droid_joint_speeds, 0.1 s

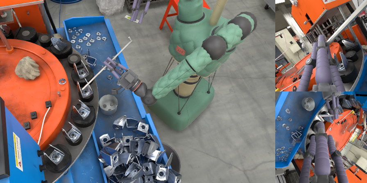R joints -18 -3 5 109 -23 39 -114, 525 -121 1209, 57 21 -79, 48 69 53, 30. L joints -2 60 16 59 104 83 -150, 711 -99 1092, 22 -88 41, -95 -30 -13, 13. Torso joints 186. Camera 1125 430 1940, -40 -33 -85, -71 70 6

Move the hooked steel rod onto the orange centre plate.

[0.04, 0.10, 0.07, -0.01, -0.15, -0.19, -0.01, 0.71, -0.01, 0.04, 0.03, -0.02, 0.16, 0.06, -0.09, 1.00, 0.000]
